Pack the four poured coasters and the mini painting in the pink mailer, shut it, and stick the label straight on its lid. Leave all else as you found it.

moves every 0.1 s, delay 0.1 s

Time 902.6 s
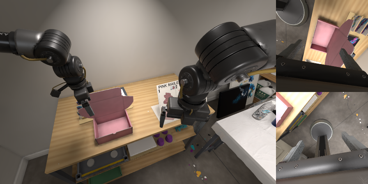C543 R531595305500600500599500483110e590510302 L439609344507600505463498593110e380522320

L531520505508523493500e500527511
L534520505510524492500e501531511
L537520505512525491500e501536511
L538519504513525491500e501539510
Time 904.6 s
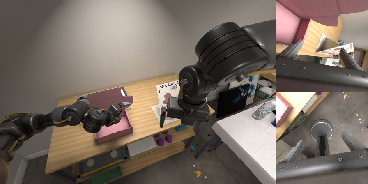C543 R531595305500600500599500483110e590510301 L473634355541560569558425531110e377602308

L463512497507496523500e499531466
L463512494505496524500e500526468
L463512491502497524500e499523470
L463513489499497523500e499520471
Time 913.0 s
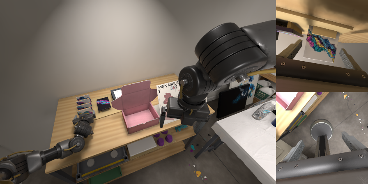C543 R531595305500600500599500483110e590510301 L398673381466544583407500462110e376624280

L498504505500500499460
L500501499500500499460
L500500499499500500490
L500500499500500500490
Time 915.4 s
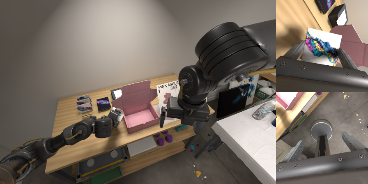C543 R531595305500600500599500483110e590510302 L462651358505569573554437556095e386624292

L544505515500530535500e552505527
L545506518500530536500
L546509518498528536500
L550513519495528537500
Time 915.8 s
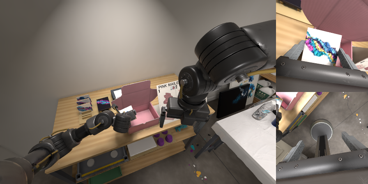C543 R531595305500600500599500483110e590510302 L480653364501570572594476523095e407626302

L551517518493526535500
L536512512495517524500
L516505504
L501501499499501501500
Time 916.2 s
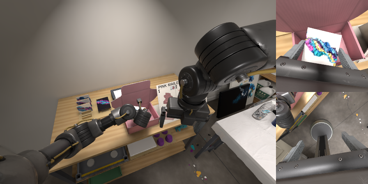C543 R531595305500600500599500483110e589510301 L496659370492573568598517494095e431622312

hold
hold
L497505507495490495500
L495511514489479490500
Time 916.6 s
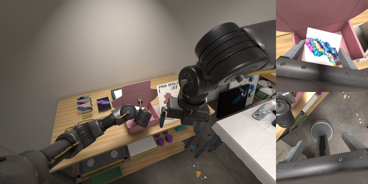C543 R531595305500600500599500483110e591510302 L497659370492574567599516494095e433622312

L493515517485474488500
L493517515486475488500
L493524512489479490500
L495533508492485493500
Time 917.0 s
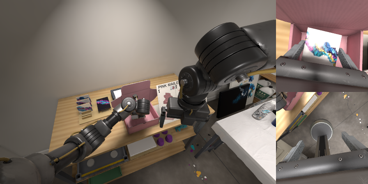C543 R531595305500600500599500483110e590510301 L494667377485588545596502529095e443623309

L498540504
L499544501
L499538500
L499526500500499499515
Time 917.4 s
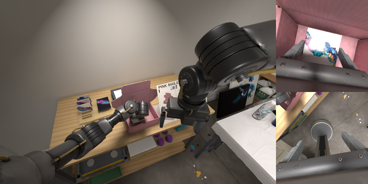C543 R531595305500600500599500483110e590510301 L493683378484590541594501534095e442621312

L499513500
L500505500500500500500
hold
hold
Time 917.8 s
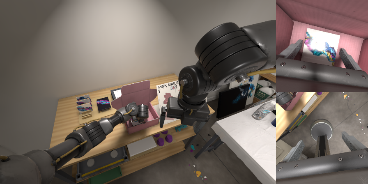C543 R531595305500600500599500483110e590510302 L493686378484590541594500535110e443620312

hold
L499499500
L499479499
L500455500
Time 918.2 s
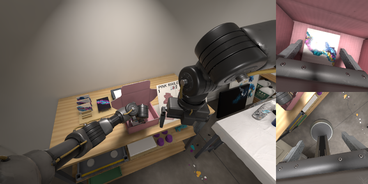C543 R531595305500600500599500483110e590510301 L493684378484590541594500535110e443621311

L500442499501499498500
L498443497503496496500
L494458491507487489500
L489471486512477481500
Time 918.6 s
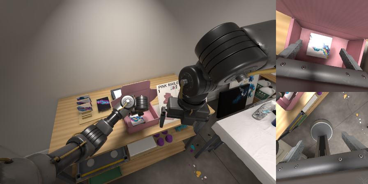C543 R531595305500600500599500483110e590510302 L492662377488589544591491541110e444626306

L484481479514472474500
L480483475514470470500
L475484473512470468500
L471485473510469467500
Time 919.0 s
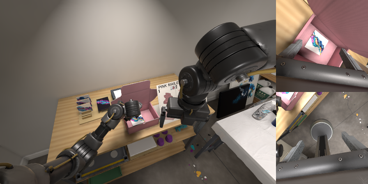C543 R531595305500600500599500483110e590510301 L486656369500583556563457564110e434634296

L466487475508469467500
L462490478506470467500
L457492480504470466500
L453493483504470467500
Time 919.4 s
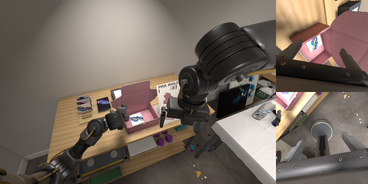C543 R531595305500600500599500483110e590510301 L472651360511575566507433574110e413639283

L448495489504468467500
L444496499504468468500
L443499512504468468500
L445502522506468470500
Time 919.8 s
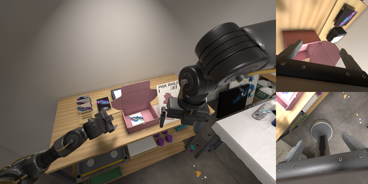C543 R531595305500600500599500483110e591510302 L451649357512566574446442561110e383630276

L445502532508467471500
L444503538510467472500
L443505543511467474500
L442508543511468477500
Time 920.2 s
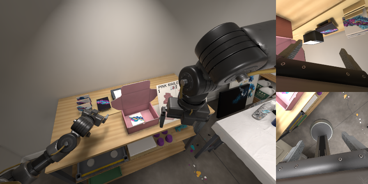C543 R531595305500600500599500483110e590510302 L429651370501554584407469522110e377630267

L442514540511470481500
L443522533510472485500e524512508
L447534518506474489500e522511505
L453541504503478492500
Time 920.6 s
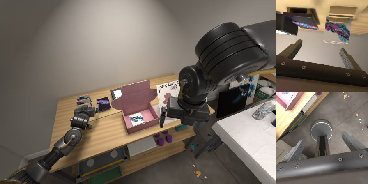C543 R531595305500600500599500483110e590510301 L406657385479545587402494479110e386635268

L471531497501487496500
hold
L500503499499499500500
hold
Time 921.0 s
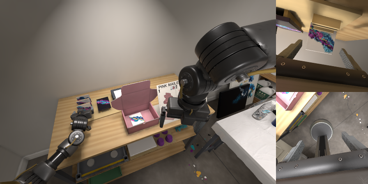C543 R531595305500600500599500483110e590510301 L396667385468545583407500464110e391637268

hold
L496508512
L491516523
L490518526
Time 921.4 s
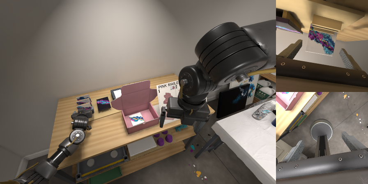C543 R531595305500600500599500483110e590510302 L395669389467545583407500464110e391637269

L492516521500500499460
L496509512500500499460
L499503504500500500460
L500500500500500500460
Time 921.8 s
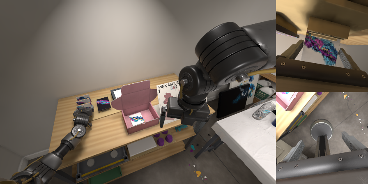C543 R531595305500600500599500483110e590510301 L393674395468545583407500463097e395637276

L500500499500500500490
L500500500500500500490
L500497500499500500490
L500480500
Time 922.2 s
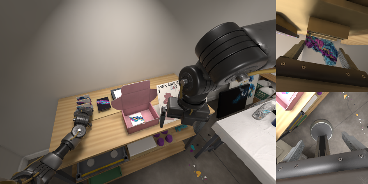C543 R531595305500600500599500483110e590510301 L393674396468545583407500463095e395637276

L503463498500502502500
L521455490498512509500e474490491
L541460480494524517500
L551469472490531525500
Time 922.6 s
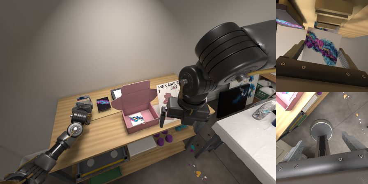C543 R531595305500600500599500483110e590510301 L398661393473545585404492473095e390635275

L551479469488534529500
L548487468488534531500
L544493468488533532500
L542496468489533534500
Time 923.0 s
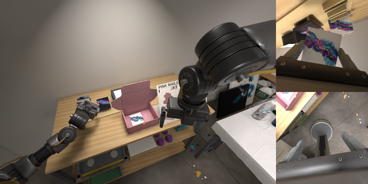C543 R531595305500600500599500483110e590510302 L417653381492552585414454520095e376628272

L540496469490533534500
L538497471491532534500
L538497472492532534500
L539498472494533534500
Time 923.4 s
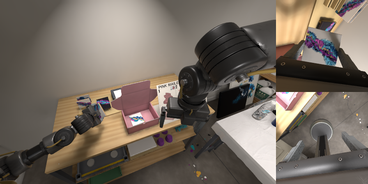C543 R531595305500600500599500483110e590510302 L432651368502561579461428557095e370621276

L540498473495534534500
L543499477496534534500
L545499483498533534500e543530508
L549501491499533534500e553532511
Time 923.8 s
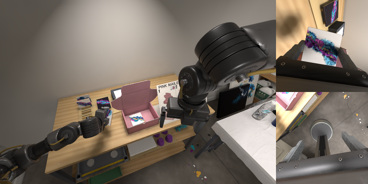C543 R531595305500600500599500483110e590510301 L448650358507567574526427564095e374621283

L550502500500532534500e556524519
L552504510500531535500e556512531
L552506516501530536500e556503538
L554508521500529537500e560496542
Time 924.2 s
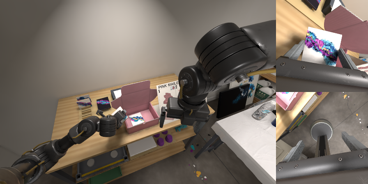C543 R531595305500600500599500483110e590510302 L468651359505570571580454539095e395630290

L554510522499528537500e563489542
L557515522496526537500e569483539
L554518520495522534500e569478535
L537513513496514522500e548484521
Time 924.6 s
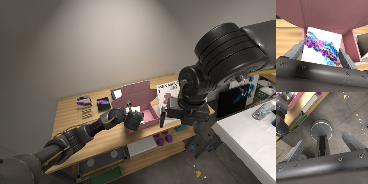C543 R531595305500600500599500483110e590510301 L490656367495572570600503504095e421626307

hold
L500500499500501501500
hold
hold
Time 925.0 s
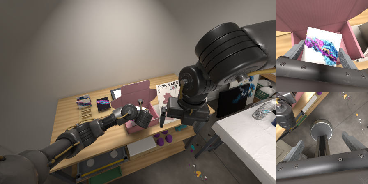C543 R531595305500600500599500483110e590510301 L497658369491572569598517495095e433621312

L497505507494490495500
L494511514487480490500
L491515516484475487500
L491516515485476487500
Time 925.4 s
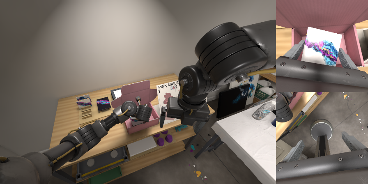C543 R531595305500600500599500483110e590510301 L495661373487580558599509510095e437624310

L492522512488480490500
L494530508491486493500
L497538504496492496500
L499542502
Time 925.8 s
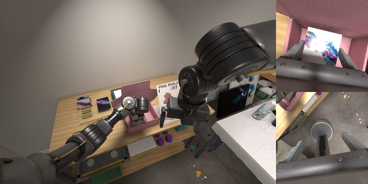C543 R531595305500600500599500483110e590510301 L493671377485590541594501534095e444623309

L500536500
L500525500500501499515
L499513500
L499505500500500500500
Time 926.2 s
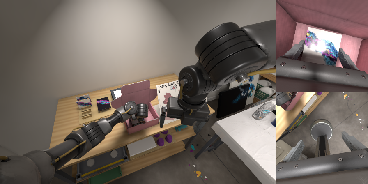C543 R531595305500600500599500483110e590510301 L493684378485590540594500535102e442621311

hold
L501496499
L501476499
L501454499500500499500
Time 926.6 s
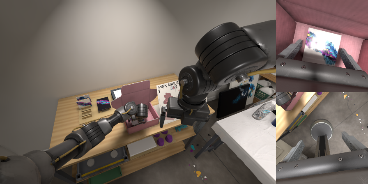C543 R531595305500600500599500483110e590510301 L492684377485590540594500535110e442621312

L500443499501498498500
L497447496503494495500
L492460489509485488500
L486475482513477480500
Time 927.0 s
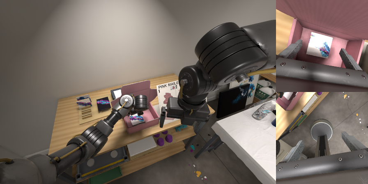C543 R531595305500600500599500483110e590510301 L492661376489589544590489543110e444627305

L480482475515471474500
L475483471515469470500
L468485470513469469500
L462487472510469469500
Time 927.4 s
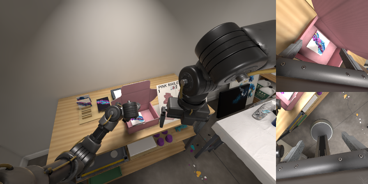C543 R531595305500600500599500483110e590510301 L484655366501582557560454565110e433635294

L457489475507469468500
L452491478506469468500
L447494484506469468500
L442496490505468468500
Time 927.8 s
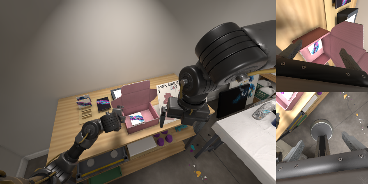C543 R531595305500600500599500483110e590510301 L466651357508574567503433574110e410641279

L440498503505468469500e423469485
L442500515505468470500e435467491
L442501528506468470500e457476492
L446502537508468470500
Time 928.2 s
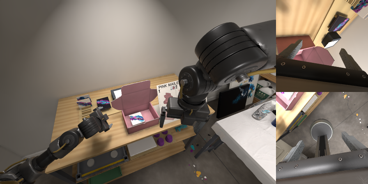C543 R531595305500600500599500483110e591510302 L443650360507566575444440557110e381631272

L448504544509468471500
L448504547510469472500
L449504550512470474500
L451506550512471477500
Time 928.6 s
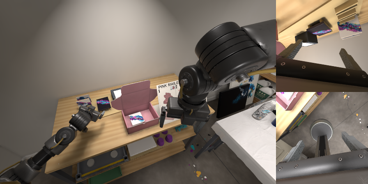C543 R531595305500600500599500483110e590510302 L419652381495554584405471513110e381632269

L449511548511472480500
L449518541508473483500
L451531524505476488500
L457540507502480491500
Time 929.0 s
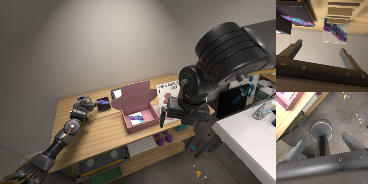C543 R531595305500600500599500483110e590510301 L401657396478547585403494478110e390635274

L472531498500487495500
L490514498
hold
hold
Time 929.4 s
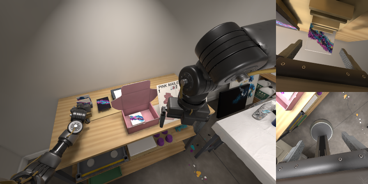C543 R531595305500600500599500483110e591510301 L391667397468548582407501464110e395637276

hold
hold
L496508511
L491516521500501500500
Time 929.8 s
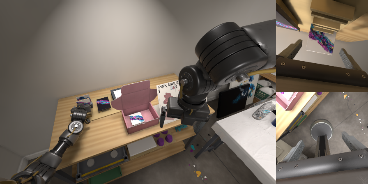C543 R531595305500600500599500483110e590510301 L392667397468548582407500464110e395637276

L490519525
L492516521499501500460
L496509512499501500460
L498503504500500500460
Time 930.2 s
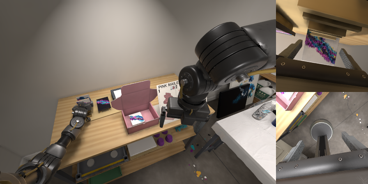C543 R531595305500600500599500483110e590510301 L388674406469549582406500465102e399634284

L500500499500500500460
L500497499500500500490
L500482500500500500490e491496499
L503466500500502501490
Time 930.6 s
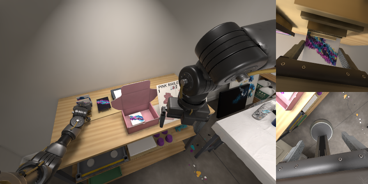C543 R531595305500600500599500483110e590510302 L388674407469549582406500465095e399634286

L517457492499510508500
L535461482497519516500
L545469471494527523500
L547477466491530527500
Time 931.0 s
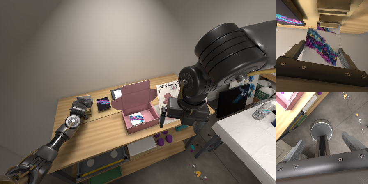C543 R531596305500600500599500483110e590510302 L397658402477547585403485482095e391633281

L543487464489530529500
L539493464489530531500
L536496464489530532500
L534497464489529532500
